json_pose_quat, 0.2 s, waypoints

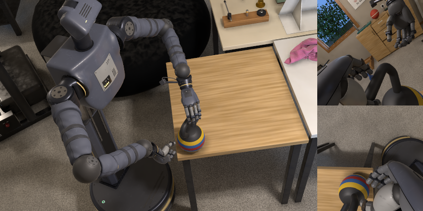R 417 -66 199, 18 91 -37, -3 -37 -93, 34, tips 15 22 124, 21 71 125, 4 71 125, -13 72 122, -28 74 109. L 424 110 213, 21 -30 -93, -55 75 -37, 56, tips 12 -12 124, 21 -83 126, 4 -83 125, -12 -84 121, -28 -86 109. Base. Camera 974 -872 1640, -38 53 -76, 89 44 -14
{"right": {"position": [0.417, -0.066, 0.199], "rotation": [0.557, -0.825, 0.065, -0.066], "gripper": 0.034, "thumb": [0.015, 0.022, 0.124], "index": [0.021, 0.071, 0.125], "middle": [0.004, 0.071, 0.125], "ring": [-0.013, 0.072, 0.122], "little": [-0.028, 0.074, 0.109]}, "left": {"position": [0.424, 0.110, 0.213], "rotation": [0.054, -0.302, 0.934, -0.180], "gripper": 0.056, "thumb": [0.012, -0.012, 0.124], "index": [0.021, -0.083, 0.126], "middle": [0.004, -0.083, 0.125], "ring": [-0.012, -0.084, 0.121], "little": [-0.028, -0.086, 0.109]}, "base": [0.000, 0.000, 0.000]}

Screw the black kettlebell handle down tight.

{"right": {"position": [0.418, -0.066, 0.199], "little": [-0.027, 0.074, 0.109]}, "left": {"position": [0.425, 0.106, 0.202], "rotation": [0.037, -0.334, 0.936, -0.106], "gripper": 0.054, "thumb": [0.013, -0.014, 0.124], "index": [0.020, -0.083, 0.125], "middle": [0.003, -0.084, 0.125]}}
